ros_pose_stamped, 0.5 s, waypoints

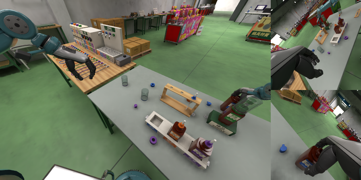R 633 -519 893, 0 0 -100, 94 -33 0, 75, tips 15 2 124, 23 92 126, 6 92 125. L 440 310 1093, -1 0 -100, -57 82 0, 26, tips 15 -26 125, 23 -67 125, 6 -67 125. Base. Head 12 45. Camera 158 17 1339, 70 15 -70, 21 -98 0
right_pose: {position: {x: 0.6325, y: -0.5190, z: 0.8929}, orientation: {x: 0.815, y: 0.579, z: 0.000, w: 0.000}}
right_gripper: {position: 0.0752}
right_thumb: {thumb_x: 0.0152, thumb_y: 0.0017, thumb_z: 0.1243}
right_index: {index_x: 0.0234, index_y: 0.0918, index_z: 0.1256}
right_middle: {middle_x: 0.0064, middle_y: 0.0920, middle_z: 0.1254}
left_pose: {position: {x: 0.4405, y: 0.3097, z: 1.0926}, orientation: {x: 0.299, y: -0.954, z: 0.000, w: 0.003}}
left_gripper: {position: 0.0256}
left_thumb: {thumb_x: 0.0149, thumb_y: -0.0264, thumb_z: 0.1248}
left_index: {index_x: 0.0233, index_y: -0.0669, index_z: 0.1249}
left_middle: {middle_x: 0.0061, middle_y: -0.0671, middle_z: 0.1252}
base: {forward: 0.0000, left: 0.0000, turn_left: 0.000}
head: {pan: 0.210, tilt: 0.778}

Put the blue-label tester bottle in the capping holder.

right_pose: {position: {x: 0.6322, y: -0.5189, z: 0.8909}, orientation: {x: 0.818, y: 0.576, z: 0.000, w: 0.000}}
right_gripper: {position: 0.0654}
right_thumb: {thumb_x: 0.0152, thumb_y: 0.0067, thumb_z: 0.1243}
right_index: {index_x: 0.0234, index_y: 0.0878, index_z: 0.1256}
right_middle: {middle_x: 0.0064, middle_y: 0.0870, middle_z: 0.1254}
left_pose: {position: {x: 0.4408, y: 0.3091, z: 1.0922}, orientation: {x: 0.299, y: -0.954, z: 0.000, w: 0.003}}
left_gripper: {position: 0.0264}
left_thumb: {thumb_x: 0.0148, thumb_y: -0.0265, thumb_z: 0.1248}
left_index: {index_x: 0.0243, index_y: -0.0670, index_z: 0.1249}
left_middle: {middle_x: 0.0061, middle_y: -0.0670, middle_z: 0.1248}
base: {forward: -0.0001, left: -0.0002, turn_left: 0.000}
